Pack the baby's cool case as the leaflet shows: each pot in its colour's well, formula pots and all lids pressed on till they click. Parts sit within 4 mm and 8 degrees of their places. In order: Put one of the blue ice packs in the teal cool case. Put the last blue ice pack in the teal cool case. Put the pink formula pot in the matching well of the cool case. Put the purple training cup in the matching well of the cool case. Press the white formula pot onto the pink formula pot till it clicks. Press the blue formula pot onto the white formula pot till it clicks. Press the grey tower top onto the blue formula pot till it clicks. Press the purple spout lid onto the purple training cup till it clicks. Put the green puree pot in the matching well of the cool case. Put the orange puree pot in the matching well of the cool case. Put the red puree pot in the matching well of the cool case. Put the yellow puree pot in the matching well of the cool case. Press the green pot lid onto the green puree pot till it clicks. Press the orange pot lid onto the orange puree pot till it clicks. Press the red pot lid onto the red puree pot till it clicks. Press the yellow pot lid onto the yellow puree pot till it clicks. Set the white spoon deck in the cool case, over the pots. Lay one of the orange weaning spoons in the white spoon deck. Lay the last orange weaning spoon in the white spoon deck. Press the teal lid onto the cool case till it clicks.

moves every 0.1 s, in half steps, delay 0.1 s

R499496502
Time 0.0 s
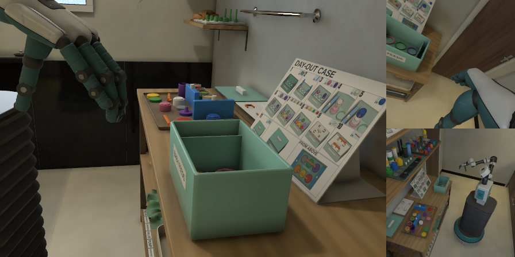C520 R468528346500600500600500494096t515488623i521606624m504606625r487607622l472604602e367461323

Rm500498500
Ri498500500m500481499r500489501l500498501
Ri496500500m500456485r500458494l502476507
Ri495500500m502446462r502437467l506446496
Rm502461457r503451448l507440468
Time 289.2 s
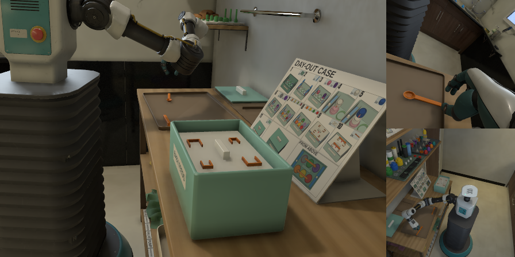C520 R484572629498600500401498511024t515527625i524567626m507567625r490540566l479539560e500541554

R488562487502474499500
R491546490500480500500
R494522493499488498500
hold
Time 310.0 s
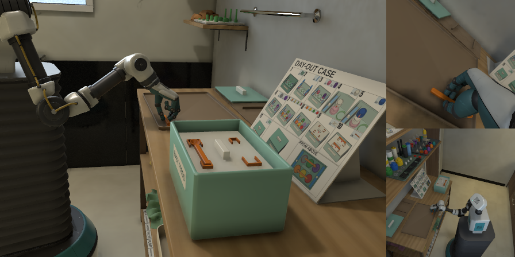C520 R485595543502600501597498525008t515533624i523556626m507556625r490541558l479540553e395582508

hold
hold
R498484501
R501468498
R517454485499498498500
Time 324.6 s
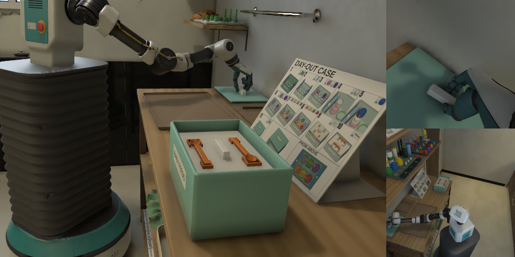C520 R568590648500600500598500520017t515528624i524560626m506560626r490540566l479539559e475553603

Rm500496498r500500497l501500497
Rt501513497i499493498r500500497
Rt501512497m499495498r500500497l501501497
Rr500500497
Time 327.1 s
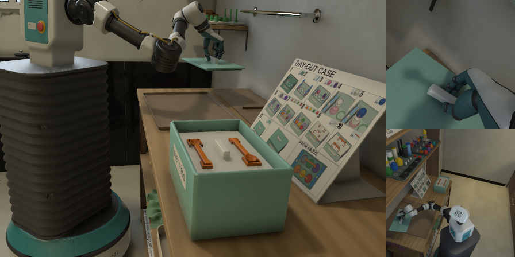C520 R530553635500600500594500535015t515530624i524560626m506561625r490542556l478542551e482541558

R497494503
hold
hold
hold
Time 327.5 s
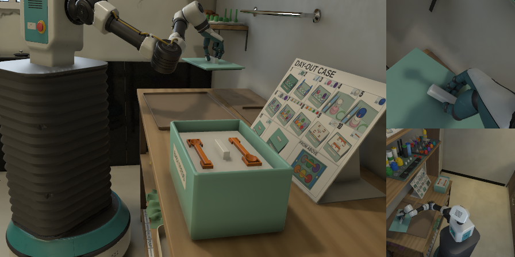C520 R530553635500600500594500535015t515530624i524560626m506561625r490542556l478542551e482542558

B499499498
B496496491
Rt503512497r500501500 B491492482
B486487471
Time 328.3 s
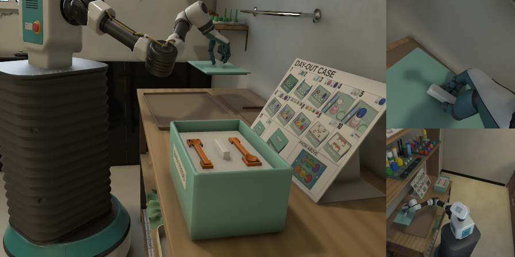C520 R535553605500600500597500524015t516530624i524560626m506561625r490543556l478542551e478541534

B468472434
B465471431
B464470428
B464470427
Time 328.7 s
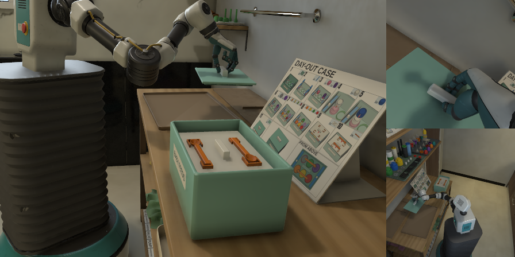C520 R536553556500600500600500505015t516530624i524560626m506561625r490543556l478542551e466541497

B464470427
B464470429
B466471432
B469473436
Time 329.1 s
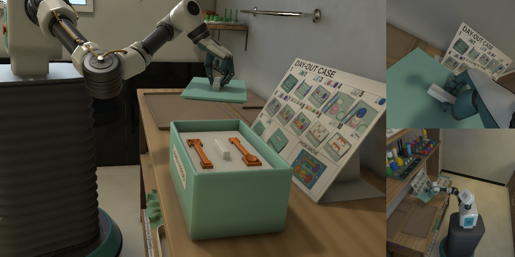C520 R525553502500600500599500484015t516530624i524560626m506561625r490543556l478542551e445541460

B473476443
Rt501512497i498492498m500496499 B476479450
B480482459
B484486468
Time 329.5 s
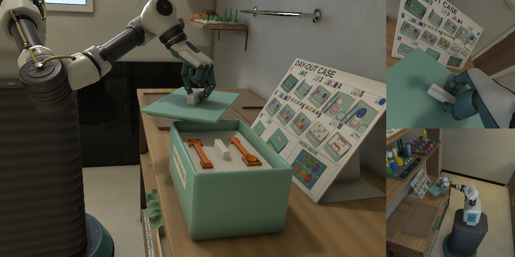C520 R508552461500600500594500467015t516530624i524560626m506561625r490543556l478542551e422542433

B489490476
B494494486
hold
hold
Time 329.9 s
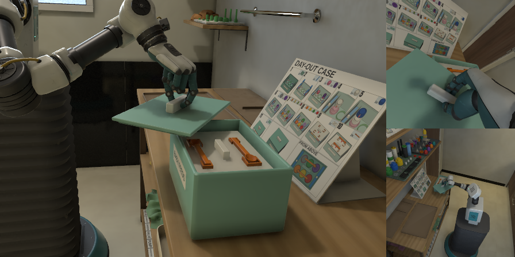C520 R498552444501600500592499460015t515530624i524560626m506561626r490543556l478542551e411542423

hold
hold
hold
hold
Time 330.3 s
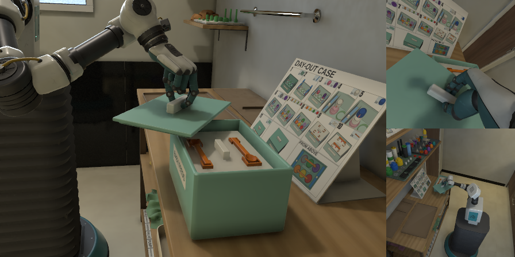C520 R499552444500600500592500460015t515530624i524560626m506561626r490543556l478542551e411542423

hold
hold
R516494483500488500500
R533494462500476500500
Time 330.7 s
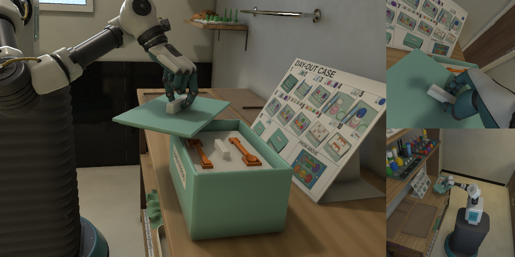C520 R499553444500600500592500461015t515530624i524560626m506561626r490543556l478542551e411542422

R547494444500466500500
R553496438500462500500
R558494432499460498500
R559494434499460498500
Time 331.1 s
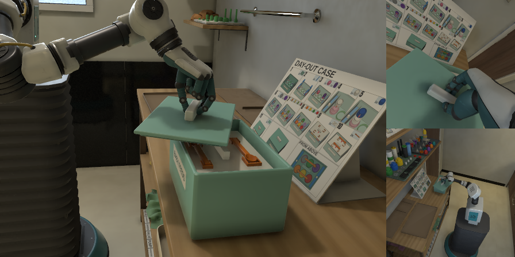C520 R509553432499600500599501484015t515530624i524560626m506561626r490543556l478542551e410533418

R557494435499460498500
R553496438499462498500
R544496448499468498500
R532496464499476498500
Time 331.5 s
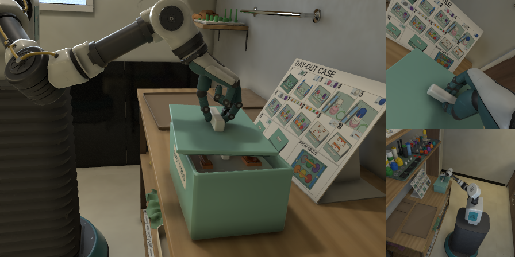C520 R521553418500600500599500512015t515530624i524560626m506561626r490543556l478542551e423536427

R516494481498486499500
R503494495498494499500
hold
hold
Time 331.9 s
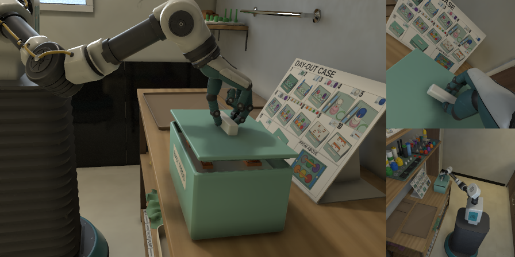C520 R524553414500600500598500521015t515530624i524560626m506561626r490543556l478542551e431534433

hold
R496494501
R494494502
hold
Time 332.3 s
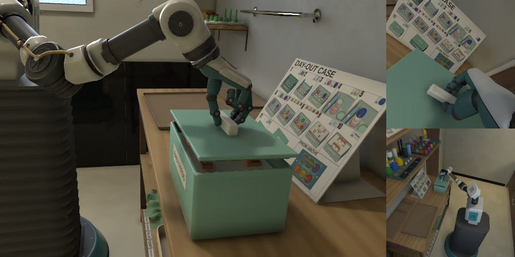C520 R524553414500600500598500521015t515530624i524560626m506561626r490543556l478542551e431534433

hold
hold
R497502497500502494500
R501508496499504488500
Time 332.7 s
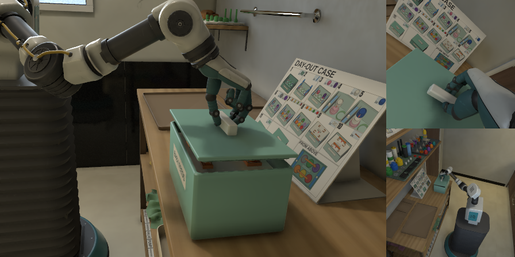C520 R524553414501600500598499520015t515530624i524560626m506561626r490543556l478542551e430534432

R499510498499504490500
R497508503
R495504505
R495500505
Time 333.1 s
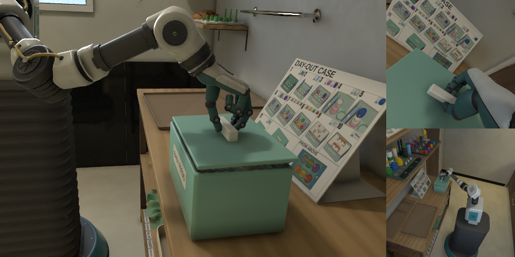C520 R524556413506600499598494518015t515530624i524560626m506561626r490543556l478542551e426536429

R496496507
R494496510
R493496506502500499500
R492498502504500499500
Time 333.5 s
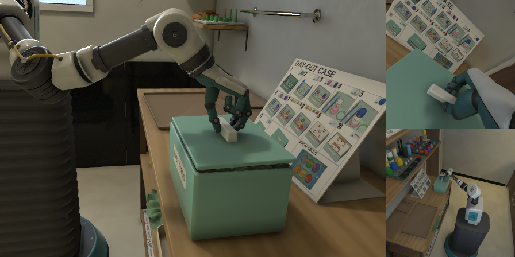C520 R524557415506600499598494518015t515530624i524560626m506561626r490543556l478542551e425536429

R490498501
R487496499502500499500
hold
R494494500
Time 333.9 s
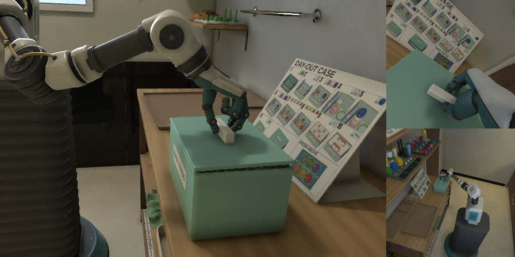C520 R523557414506600501598493518015t515530624i524560626m506561626r490543556l478542551e423536427

R498498499499500504500i499492497m500494497
R500498500498500507500
R499498502
R497496503499500502500
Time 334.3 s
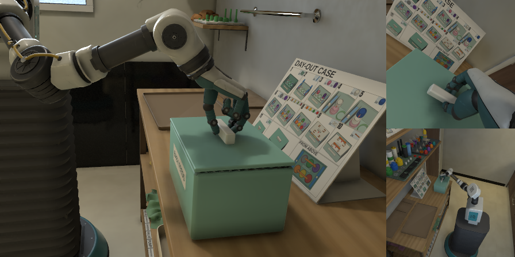C520 R523558414503600501598496518015t515530624i524560626m507561625r490543556l478542551e425536428

hold
hold
R494506502t502514496i498490497m499493497
R494516502t503524491i497485494m499489495r500500501l500500501
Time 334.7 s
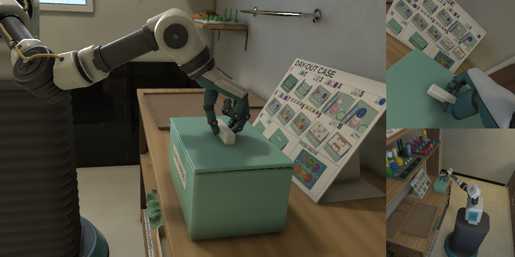C520 R523558414503600501598497518015t515530624i524560626m507561625r490543556l478542551e426536429

R494524502t504530488i496482493m499486493
R496532501r499500500
R496532501l500500499
Rt504529488i498483494r500500499
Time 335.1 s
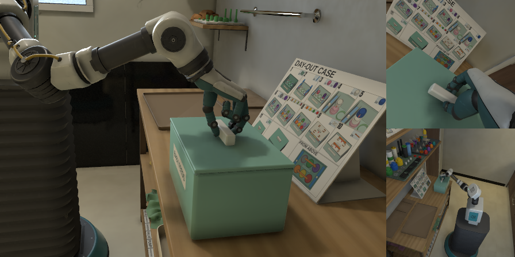C520 R523559414505600500598495518013t515532624i523560626m507561625r490543557l478542552e425537429

R496530501
hold
R496526501
R497512503
R497500503t502522492i498487495m498489495
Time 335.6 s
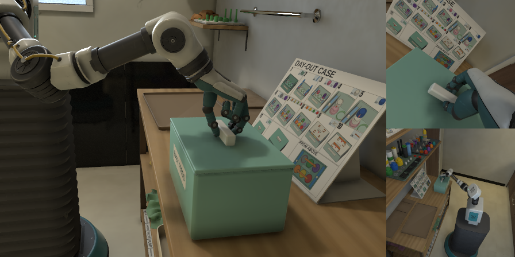C520 R523559414505600500598495518013t515532624i524561626m507561625r490543556l478542551e425537429

R497498503t501508498i499495499m499496499
Rt500499500i500501500m500501500
R494498502t500498500i500503500m501503500
Rt500496500i500505500m501505500
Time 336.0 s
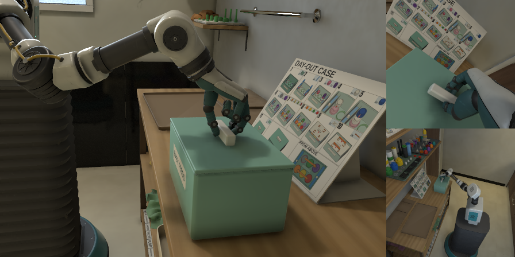C520 R523559414503600501598497518017t515530624i524562626m507563625r490543556l478542551e425536429

Rt500491500i500511499m500509500r500500503l501498504
Rt500494500i499508499m499507500r500499504l500499503
Ri499504499m499503500r500498507l501498505
Ri500499500l500500503
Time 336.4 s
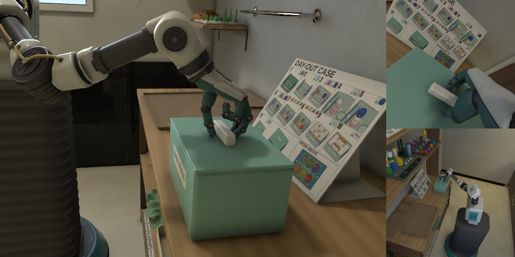C520 R523559414503600501598497518033t515523624i524572625m507571625r490542559l478540554e425536429

Rm500499500r500501503l500500503
Ri500499500r500500502l500500502
Rr500500502
Rl501500501
R497492503r500499501l501500501
R497470503r500499501
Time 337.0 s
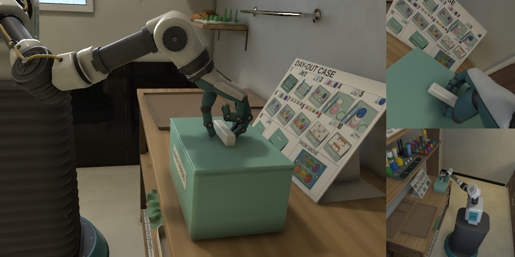C520 R523559414503600501598497518032t515523624i524570625m506571625r490541565l478540558e425536429

R494444502t500496500i500505500m500504500l500499501
R485422498
R474414495t500494500i500506500m500506500
R462412492t500492500i500507500m500508500
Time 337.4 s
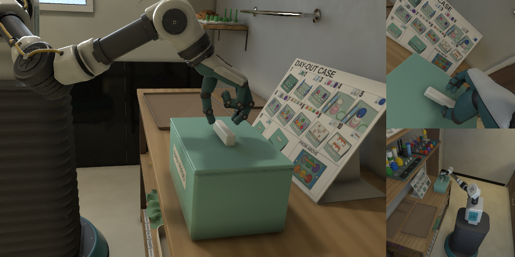C520 R522550414503600501598497518038t515520624i524574625m507574625r490540566l479539559e426533429

R458422491t500494500i500505500m500505500
R463438494t500493500i500507500m500507500
R472452495
R485472500i500503500
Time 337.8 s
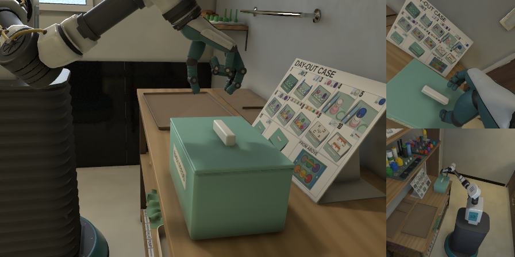C520 R515534412503600500598497518053t515513624i524581625m507581625r490540566l478539559e422526422

hold
hold
R496498501
hold
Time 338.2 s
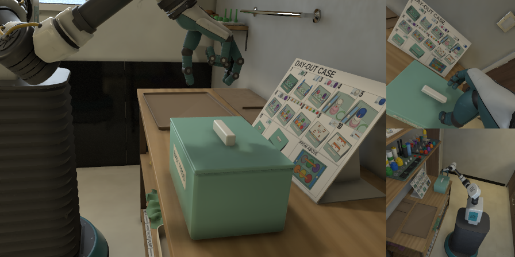C520 R513531412503600501598497518059t515510624i524584625m507584625r490540566l478539559e422524422

hold
hold
hold
hold
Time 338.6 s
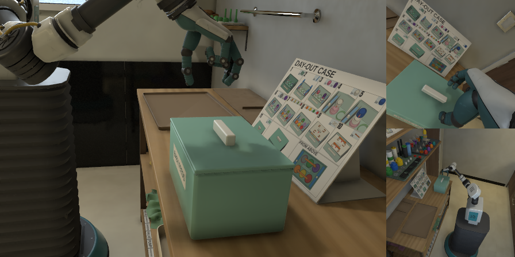C520 R513531411503600501598497518059t515510624i524584625m507584625r490540566l478539559e421524421

hold
hold
hold
hold
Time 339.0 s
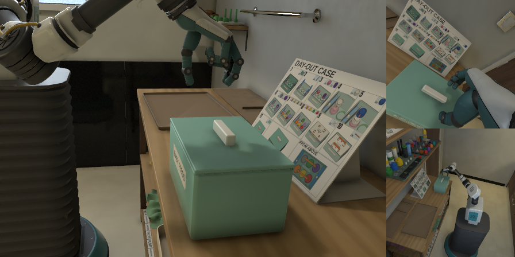C520 R513531411503600501598497518059t515510624i524584625m507584625r490540566l478539559e421524421

hold
hold
hold
hold
